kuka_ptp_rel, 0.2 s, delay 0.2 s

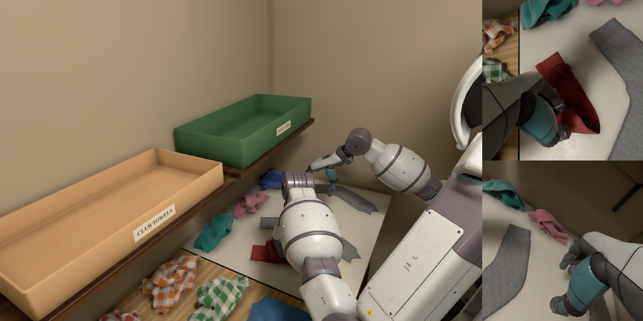R joints 3 13 -4 126 10 -82 7, 518 -206 887, 3 1 -100, 100 9 3, 60, tips 21 18 153, 30 98 155, 5 98 154. L joints 24 32 -42 117 32 -105 79, 438 94 829, -47 -27 -84, -73 -42 54, 19, tips 21 -39 153, 30 -78 155, 6 -79 155. Torso joints 569. Base. Camera 81 824 1518, 57 -71 -41, -79 -61 -5

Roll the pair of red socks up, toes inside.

R: GRIP(59.5)
L: PTP_REL {A1 0.35, A2 0.33, A3 -1.45, A4 0.82, A5 -3.97, A6 0.32, A7 0.61}
L: GRIP(28.2)
L: SET_index({index_x 0.0, index_y -1.3, index_z 0.2})
L: SET_middle({middle_x 0.0, middle_y -1.7, middle_z 0.6})
